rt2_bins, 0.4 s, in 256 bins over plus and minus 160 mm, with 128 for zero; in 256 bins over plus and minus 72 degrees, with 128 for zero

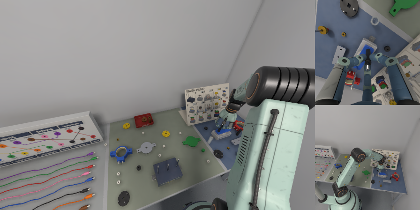R 351 -387 121, -1 -2 -100, 100 -1 -1, 11, tips 0 -11 146, 11 7 146, -13 7 146. Base. Camera 52 183 700, 73 -24 -64, -32 -95 0

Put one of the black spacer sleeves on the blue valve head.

0 128 128 128 128 128 128 222 128 120 130 137 132 131 118 135 132 128 128 128
